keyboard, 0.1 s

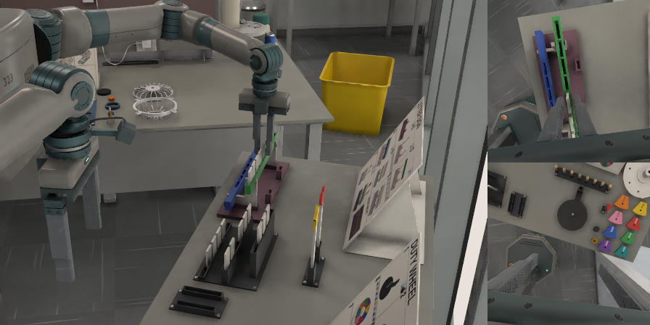R -244 588 842, 0 100 0, -9 0 -100, 128. L 67 791 1600, 0 100 0, 97 0 -25, 21. Base. Camera 921, 1 46 89, 100 -2 0

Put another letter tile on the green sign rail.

L> r11
